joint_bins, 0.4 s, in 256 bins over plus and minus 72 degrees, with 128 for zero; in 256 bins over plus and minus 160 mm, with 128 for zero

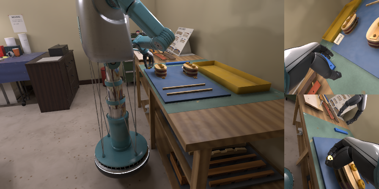R joints 44 25 -101 119 0 -77 78, 275 -3 920, 0 1 -100, 89 46 1, 17, tips 15 30 124, 22 61 124, 4 64 125. L joints 85 45 -117 115 31 -42 69, 429 134 1000, 0 0 -100, -85 53 0, 63, tips 15 -7 124, 22 -86 126, 4 -85 126. Torso joints 467. Base. Camera -218 -1164 1266, 32 85 -41, 93 -37 -5

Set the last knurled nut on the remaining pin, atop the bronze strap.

134 128 142 135 141 110 132 6 128 131 127 127 127 127 128 127 128 128 128 128 128 128 128 128 169 128 128 128 128 128 128 128 128 128 128 128 128 128
